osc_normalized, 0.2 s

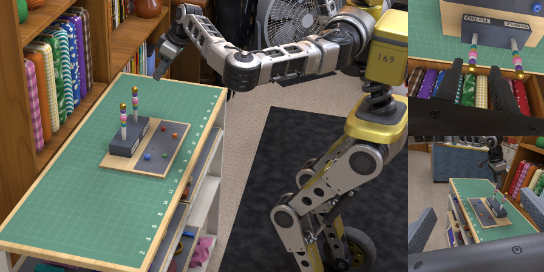R 325 -109 1120, 13 99 -9, 91 -8 41, 110. L 520 338 972, 38 10 -92, -17 99 3, 35. Camera -361 1791 1864, 38 -75 -55, -88 -47 4

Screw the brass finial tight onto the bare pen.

[0.000, 0.000, 0.000, 0.000, 0.000, 0.000, -1.00, -0.137, -0.030, 0.035, 0.038, -0.192, 0.004, 0.28]
